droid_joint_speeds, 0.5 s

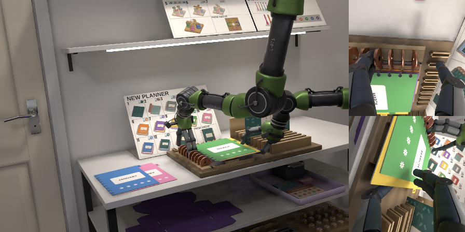R joints -54 -5 95 -6 -74 20, 407 146 844, 69 48 -54, 45 31 84, 28, tips 0 -23 146, 12 21 147, -12 21 146. L joints 18 7 87 18 -55 153, 569 345 837, 4 -1 -100, 100 -8 4, 126, tips 0 72 145, 12 -72 147, -12 -72 147. Torso joints 697. Base. Camera -796 1016 1295, 89 -41 -21, -43 -90 -8

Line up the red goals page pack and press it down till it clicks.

[0.00, 0.01, -0.01, 0.00, 0.00, 0.00, 0.81, 0.000, 0.004, -0.003, 0.000, 0.000, 0.000, 0.000, 0.000, 0.000, 0.00, 0.00, 0.00, 0.00, 0.00, 0.00, 0.00, 0.000, 0.000, 0.000, 0.000, 0.000, 0.000, 0.000, 0.000, 0.000, 0.000, 0.000, 0.000, 0.000]
